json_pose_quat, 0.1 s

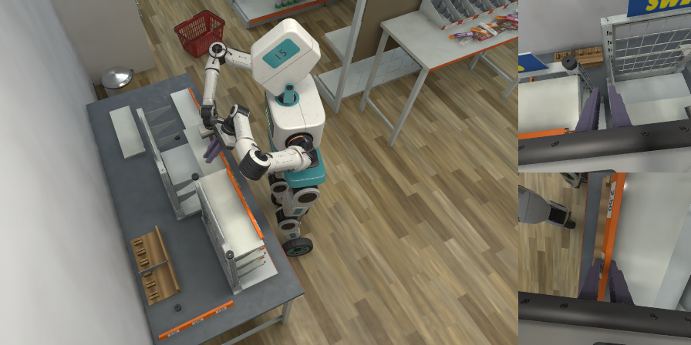R 392 -126 174, -6 -1 -100, 96 28 -6, 16. L 430 124 419, 59 17 -79, 27 -96 0, 18. Base. Camera 349 1055 1709, -8 -54 -84, -99 16 -1
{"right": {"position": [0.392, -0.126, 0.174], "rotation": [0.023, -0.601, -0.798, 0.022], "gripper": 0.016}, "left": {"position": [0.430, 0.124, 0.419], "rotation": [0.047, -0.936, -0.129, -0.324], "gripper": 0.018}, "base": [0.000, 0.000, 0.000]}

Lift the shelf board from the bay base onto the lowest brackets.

{"right": {"position": [0.389, -0.114, 0.213], "rotation": [0.021, -0.601, -0.798, 0.028], "gripper": 0.000}, "left": {"position": [0.430, 0.125, 0.419]}}
